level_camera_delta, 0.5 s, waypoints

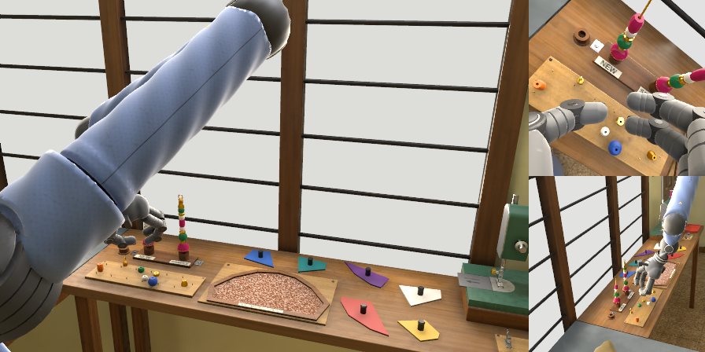R -320 589 1146, 10 87 49, 95 -23 22, 19, tips 0 -22 158, 15 20 160, -15 20 160. Camera 1493, 0 33 94, 100 -1 0

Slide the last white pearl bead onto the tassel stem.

R511550469500457503499t500501500i500500500m500500500
